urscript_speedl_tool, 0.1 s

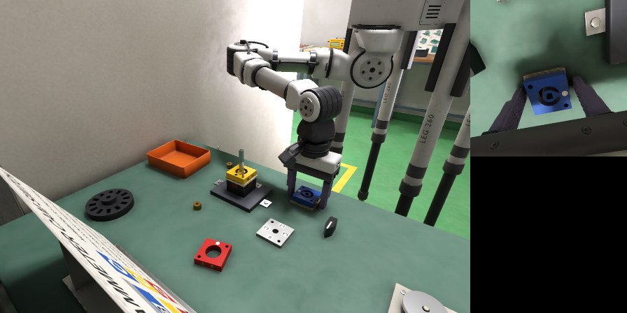R 164 378 503, 0 100 1, -78 0 62, 70. Base. Camera 390, -1 47 88, 100 1 0

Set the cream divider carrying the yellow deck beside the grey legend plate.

speedl(in_tool([0.000, 0.000, -0.043, 0.00, 0.00, 0.00]), a=5)
rq_move(93)
set_base([0.000, 0.000, 0.00])
